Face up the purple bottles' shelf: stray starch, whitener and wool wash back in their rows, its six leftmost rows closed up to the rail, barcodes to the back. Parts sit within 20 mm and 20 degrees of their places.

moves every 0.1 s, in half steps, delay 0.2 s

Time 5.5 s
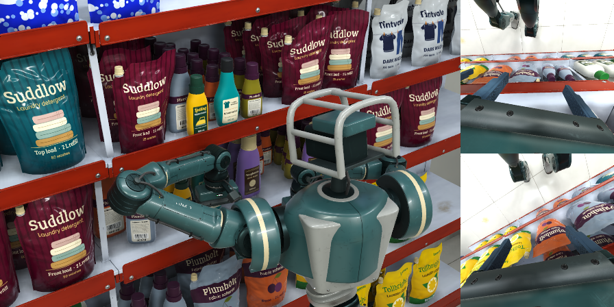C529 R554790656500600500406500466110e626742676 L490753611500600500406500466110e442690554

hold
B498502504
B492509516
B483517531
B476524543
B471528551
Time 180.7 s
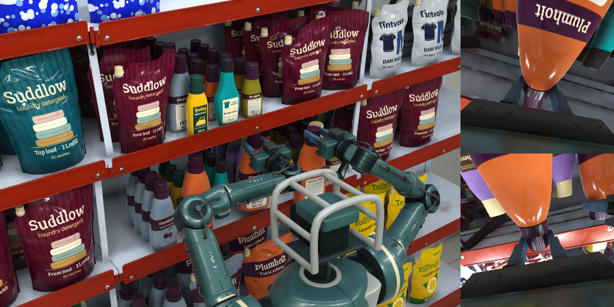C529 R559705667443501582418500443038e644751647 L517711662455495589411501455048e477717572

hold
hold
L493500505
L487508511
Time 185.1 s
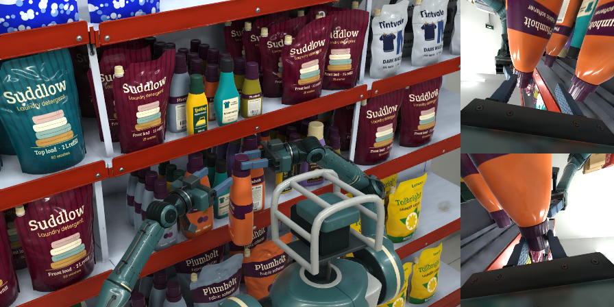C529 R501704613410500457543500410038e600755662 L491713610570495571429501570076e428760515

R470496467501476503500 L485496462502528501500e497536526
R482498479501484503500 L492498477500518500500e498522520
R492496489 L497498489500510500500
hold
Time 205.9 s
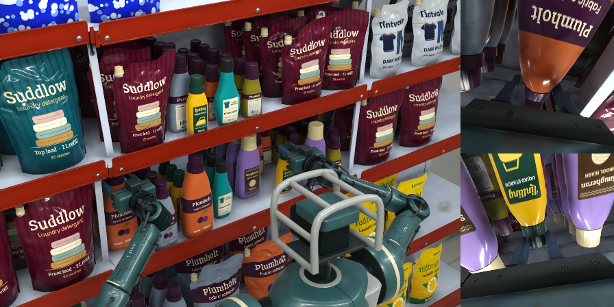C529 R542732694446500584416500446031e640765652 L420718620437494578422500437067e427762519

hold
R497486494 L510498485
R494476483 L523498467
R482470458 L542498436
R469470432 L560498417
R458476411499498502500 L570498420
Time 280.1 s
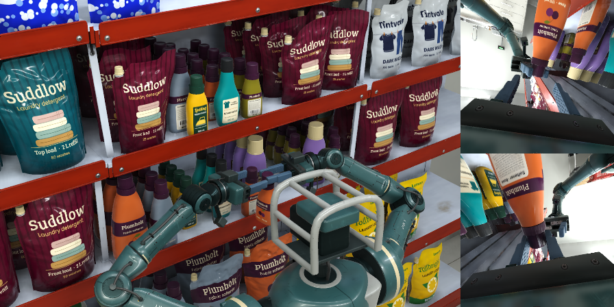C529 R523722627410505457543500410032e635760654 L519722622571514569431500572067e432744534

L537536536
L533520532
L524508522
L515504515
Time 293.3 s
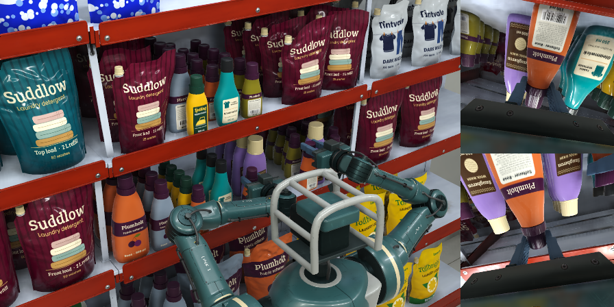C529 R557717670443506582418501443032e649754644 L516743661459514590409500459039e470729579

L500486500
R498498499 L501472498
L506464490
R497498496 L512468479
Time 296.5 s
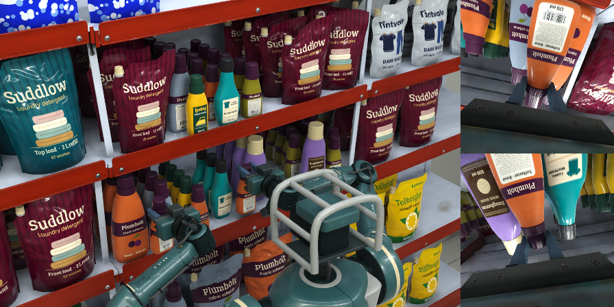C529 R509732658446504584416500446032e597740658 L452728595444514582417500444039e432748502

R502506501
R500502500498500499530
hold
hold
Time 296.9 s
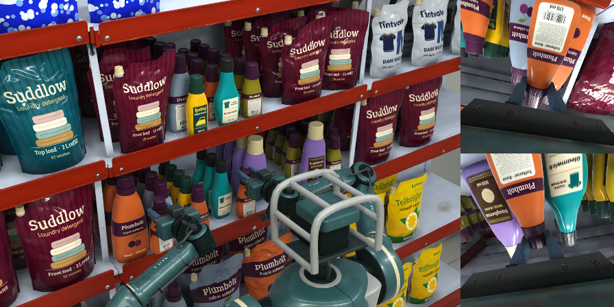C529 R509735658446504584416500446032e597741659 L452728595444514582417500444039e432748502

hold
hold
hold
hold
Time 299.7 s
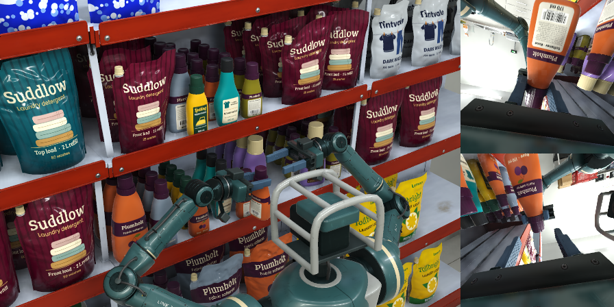C529 R531714632418505443557500418068e626768659 L525723627581514557443501582039e434755551

R488500493
R476500486
R462502477501500498500
R456502471
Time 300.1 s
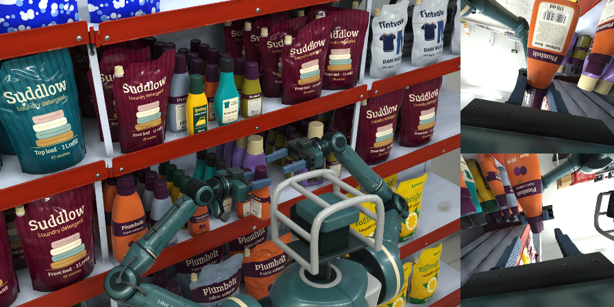C529 R529714631418505443557500418068e624767659 L525723627581513557443501582039e434755551

R459500471
R467500477
R479500484
R489500491
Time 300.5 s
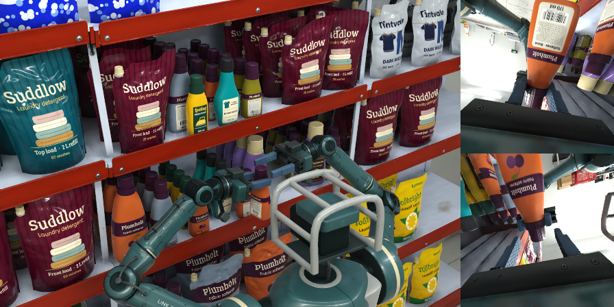C529 R520715625418506443557500418068e617765661 L525723627581513557443501582039e434755551

R496500495
R498500499
hold
R500500500500500500460
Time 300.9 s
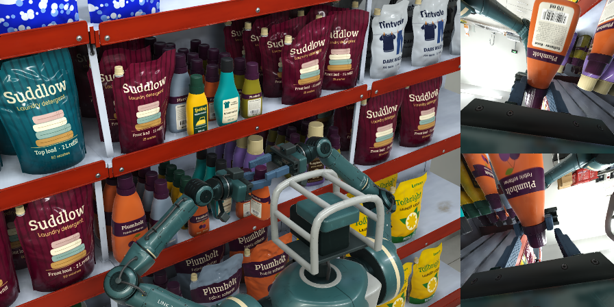C529 R518715623418506443557500418068e616765662 L525723627581514557443500582039e434755551

R500500500500500500460
R500500500500500500460
R500500500500500500460
R500500500500500500460
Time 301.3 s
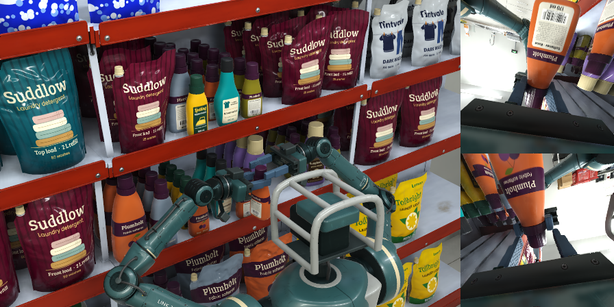C529 R518715623418506443557500418052e616765662 L525723627581514557443501582039e434755551

R500500500500500500462
hold
hold
hold
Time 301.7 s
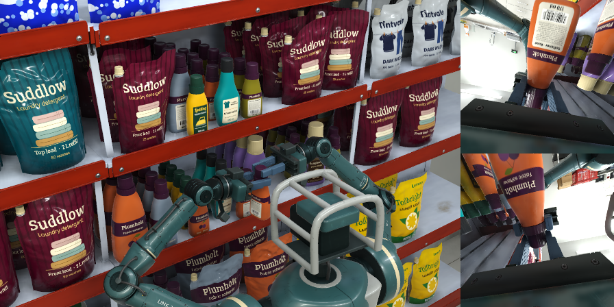C529 R518715623418506443557500418032e616765662 L525723627581514557443501582039e434755551

L501500498
hold
hold
L500500500500500500525
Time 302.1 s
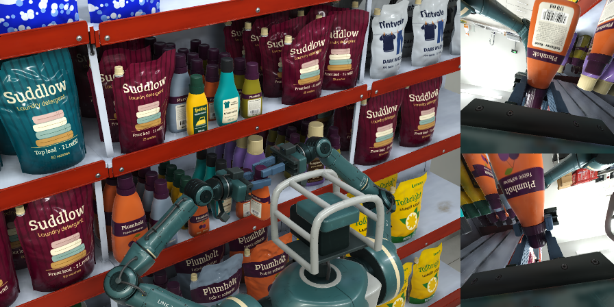C529 R518715623418506443557500418031e616765662 L525723627581513557443501582039e434755551

hold
hold
hold
hold
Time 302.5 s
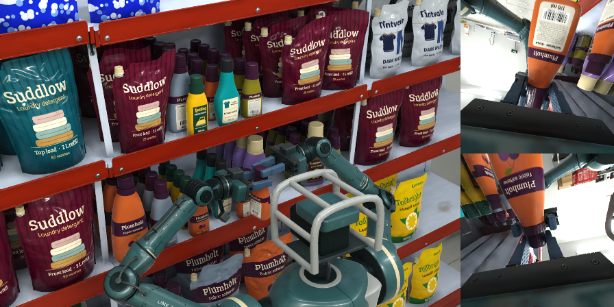C529 R518715623418506443557500418031e616765662 L525723627581513557443501582058e434755551

hold
hold
hold
R513498509 L487500491502498501500
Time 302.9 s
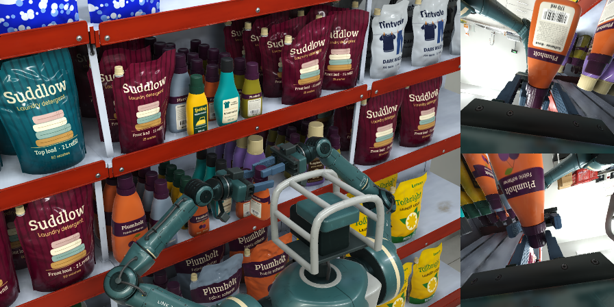C529 R518715623418506443557500418031e616765662 L525723627581513557443501582064e434755551

R529498523502502501500e529504493 L474502481502496501500
R545500543502510501500e556508485 L462504479500488500500
R556504563500522500500 L458510481499480502500
R553508582500536500500 L464516494499464502500
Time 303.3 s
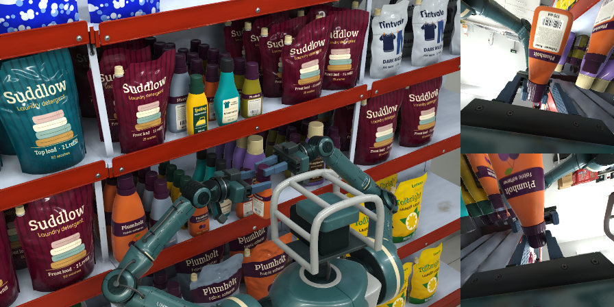C529 R522715627417506445555501417031e622766660 L521723625580513559441500580064e432756545

R543512592500548500500 L477522508500452500500
R527512583500552500500 L491522516500450500500
R513512571500550500500 L502522522498454499500
R506512567500548500500 L505522528498454499500
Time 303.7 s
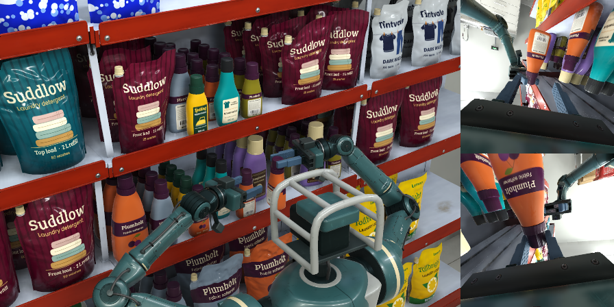C529 R532717644405506471529500404031e639766652 L515727625560514579420499561064e431746532

R507514575499554502500 L508526534498446499500
R510516585499562502500 L512526541500436500500
R511516591500568500500 L513526542500432500500
R510516593498570499500 L513528542500430500500
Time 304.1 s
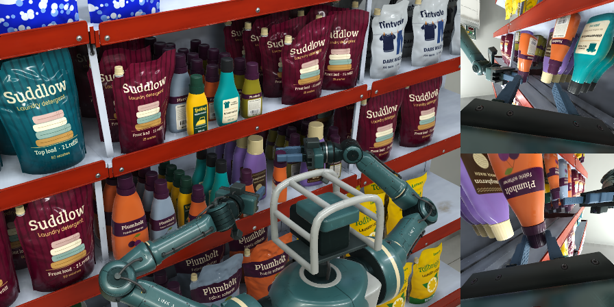C529 R533720660401505509491501400031e647764647 L516733631527515595404500528064e438736545

R509516592500570500500 L513528539500430500500e621434608
R511514591499570502500e459488528 L512528536500434500500e629448594
R512514586499566502500 L511524529500444500500e614468575
R510512581499562502500 L509520521500454500500e597476552
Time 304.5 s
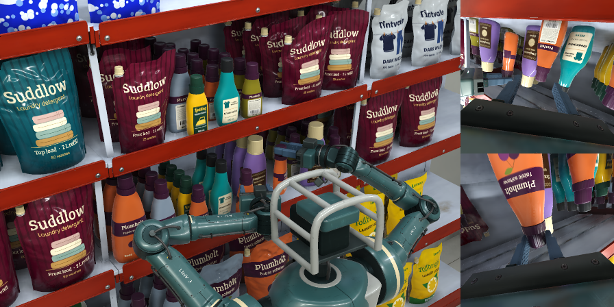C529 R536724680417506556444501417031e643762650 L519738640479514597402500478064e462723568

R508512568500554500500 L506514515500468500500e573478525
R508508552500544500500 L504508509500480500500e547482510
R507506533500530500500 L503504504e523490504
R503504520500518500500
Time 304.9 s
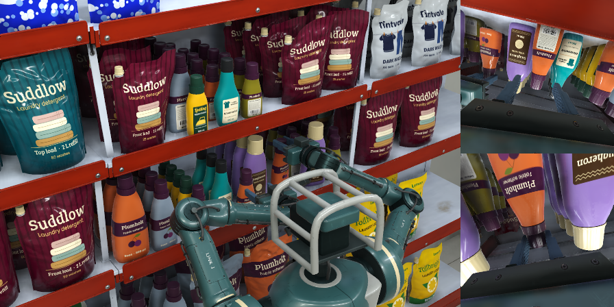C529 R538727696447505585415501447031e631760656 L521742644451514586413500451064e478719575

R501504510500508500500
hold
hold
hold
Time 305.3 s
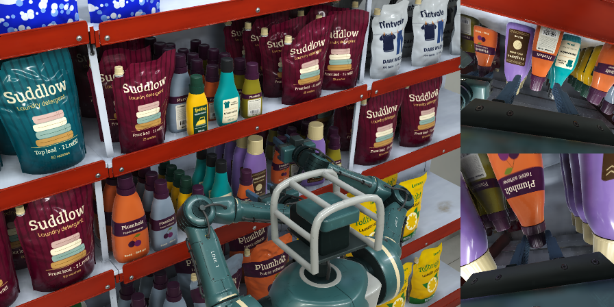C529 R538727700458505591409500458031e628760658 L521742644449514585414500449064e479718575

R494500506500502500500 L490500510
R490504515 L479500525
R486514517 L469500540
R489522517 L464500549
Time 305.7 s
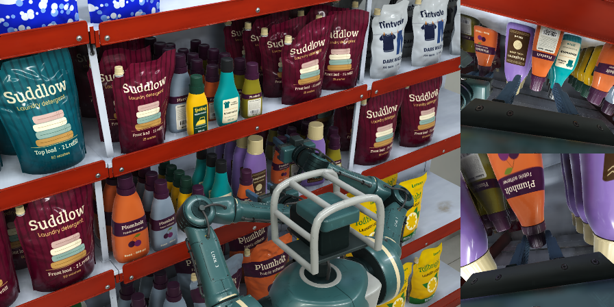C529 R538728700458505591409500458031e627760658 L520742646449514585414500449064e477719575

R493526512 L466500545e485510498
R496526507 L472500537e489506499
R500518500 L482498524e493504501
R501510498 L490500515
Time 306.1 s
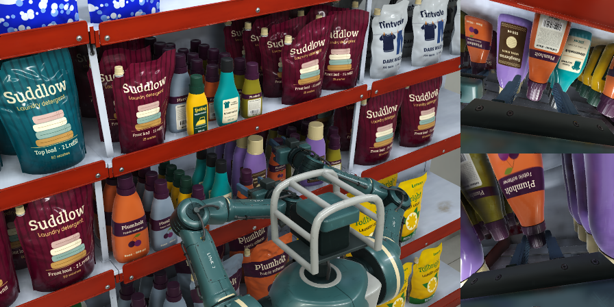C529 R536732704459505591409500458031e626763658 L513743655449514585414500449064e474721575

R500504500 L494500506
hold
hold
hold
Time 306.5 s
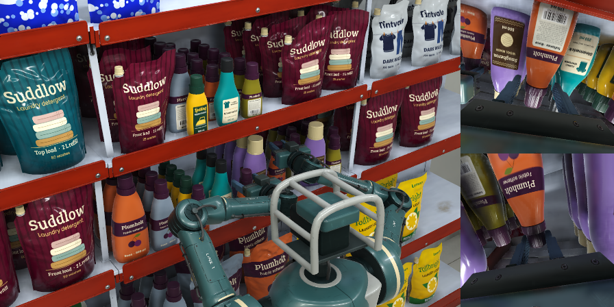C529 R536734704459505591409500458031e627763658 L511742658449514585414500449064e473722575

R500502500500500500531 L500500500500500500460
L500500500500500500460
R500500500 L500500500500500500460
L500500500500500500460
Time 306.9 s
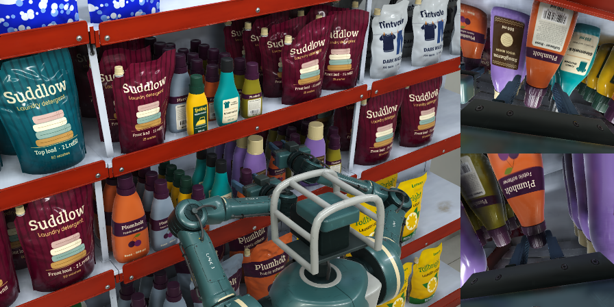C529 R536735704459505591409500458042e627763658 L511742658449514585414500449059e473722575

L500500500500500500460
L500500500500500500490
L500500500500500500490
L500500500500500500490
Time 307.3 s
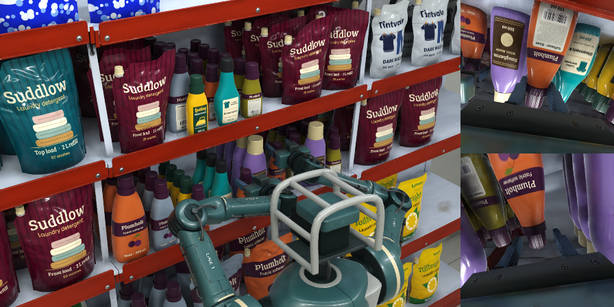C529 R536735704459505591409500459062e627763658 L511742658449514585414500449040e473722575

hold
hold
hold
hold
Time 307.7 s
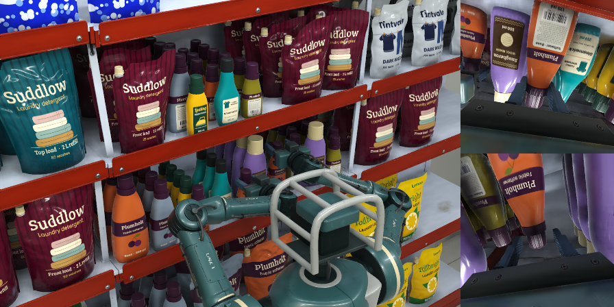C529 R536735704459505591409500458062e627763658 L511742658449514585414500449040e473722575

R507500488500498500500 L501488498500502500500
R513498473500494500500 L502474497500506500500
R517492448500482500500 L506460490500516500500
R515486428500470500506 L509458480501528498500
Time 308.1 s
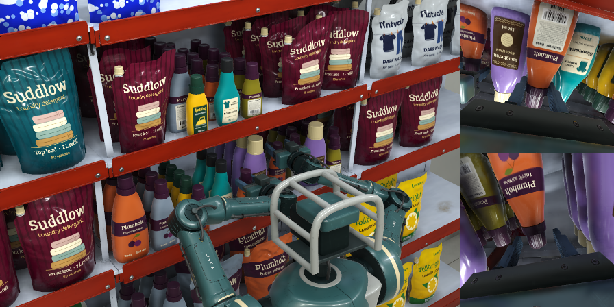C529 R536735702458505590410500457062e629763657 L511741658450514586414500450040e472721574

R504480415500454500500 L515464469503544499500e431500443
R493476409500440500500 L519474462502558501500e412514431
R487474408500434500500 L521478457500564500500e406530425
R485474412500434500500 L521480454500566500500e411542426
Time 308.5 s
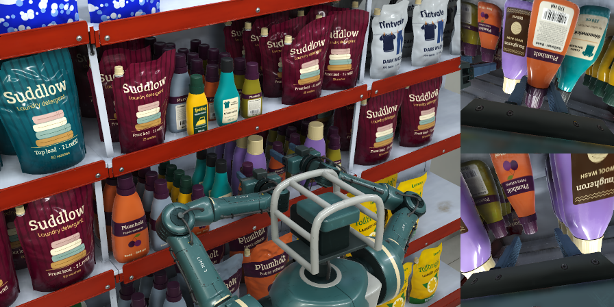C529 R538731687435505576424500435068e643763650 L513734653473514595404500473040e459722563

R483474415500432500500 L521482454500566500500e423546425
R484472418500432500500 L521482454502564501500e437542428
R485472423500438500500 L521482457502560501500e453530435
R487474429500444500500e482508515 L520484461500556500500
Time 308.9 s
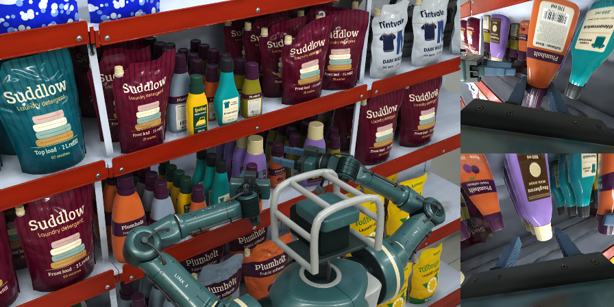C529 R535726668407506537463500407068e650763644 L518730644520515597402500520040e442730547

R487478433500446500500 L516484463500552500500e478516458
R489480437500450500500 L513482468503546499500e477538487
R490480440499454502500 L512484470503542499500e476570523
R489482437500452500500 L511488472500540500500e481584542
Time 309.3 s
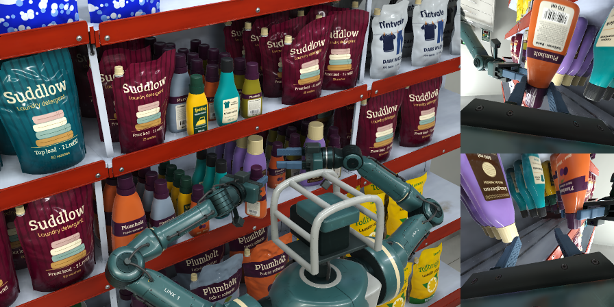C529 R533721653400506497503500400068e646765648 L522727635556515581418500557040e437736539

R489478432500446500500 L513490473500538500500
R492480436500450500500 L511492476501532498500
R495484447499458502500 L507494483501522498500
R496488461500470500500 L505496491500512500500
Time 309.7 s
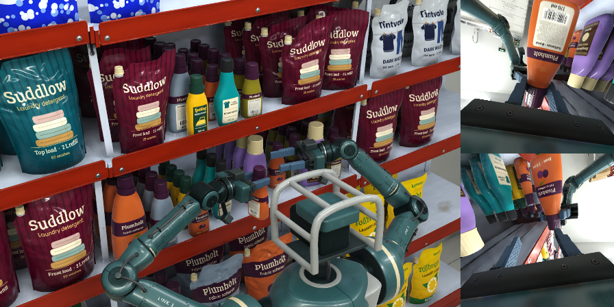C529 R531717639408506461539500408068e633767656 L524724629577515563437500577040e434751547

R497492476500480500500
R498494487
R500498496500496500500
hold
